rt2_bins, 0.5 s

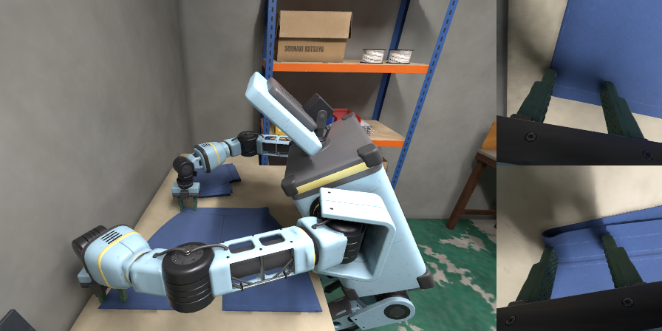R 633 -89 18, 0 0 -100, -97 -23 0, 50. L 660 355 17, 0 0 -100, -97 -23 0, 50. Base. Camera 192 712 676, 19 -87 -45, -98 -22 1

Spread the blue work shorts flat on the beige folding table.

0 128 128 123 128 128 128 150 128 128 123 128 128 128 150 128 128 128
